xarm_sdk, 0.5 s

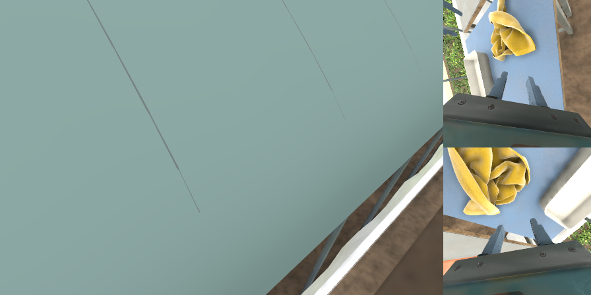R 594 -193 165, 39 1 -92, 61 75 26, 55. L 394 -1 130, 60 -32 -73, -64 36 -68, 40. Base. Camera 1486 -173 1065, -58 48 -66, 62 78 2
right.set_servo_cartesian([594.2, -192.7, 165.2, 164.3, 16.6, 136.6])
right.set_gripper_position(422)
left.set_servo_cartesian([394.1, -1.2, 129.8, -136.9, 0.7, -118.8])
left.set_gripper_position(312)
base.move(0.0, 0.0, 0.0)

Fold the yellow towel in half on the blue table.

right.set_servo_cartesian([594.1, -192.4, 165.4, 164.4, 16.7, 136.6])
left.set_servo_cartesian([394.0, -1.0, 129.9, -136.9, 0.7, -118.8])
base.move(-16.7, -43.6, 0.0)
